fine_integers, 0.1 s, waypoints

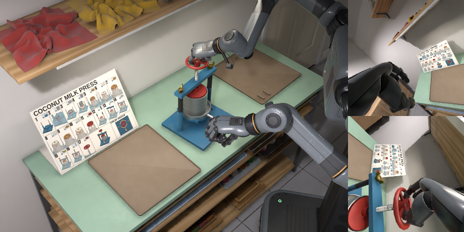R 636 -114 1134, 24 -45 -86, 96 21 16, 10, tips 10 29 122, 25 66 124, 6 45 63, -14 43 56. L 490 399 1232, 34 0 -94, -94 0 -34, 24, tips 17 -18 124, 26 -74 125, 6 -44 75, -13 -40 66. Base. Camera 430 1316 2236, 15 -70 -70, -98 -21 0
63606,-11362,113365,16952,20069,-2693,1001,993,2911,12191,2527,6629,12444,560,4496,6344,-1354,4252,5609,49022,39872,123201,-20303,20387,-3557,2399,1666,-1841,12362,2598,-7387,12485,560,-4393,7493,-1313,-4041,6638,0,0,0

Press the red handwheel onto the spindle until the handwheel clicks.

63654,-11564,113202,17422,19667,-2797,30,1732,5601,11299,2327,3924,11346,560,4498,6334,-1343,4256,5600,48852,39871,123129,-20287,20397,-3520,2445,1676,-1780,12360,2538,-7350,12479,560,-4393,7504,-1319,-4040,6648,-1,-1,0
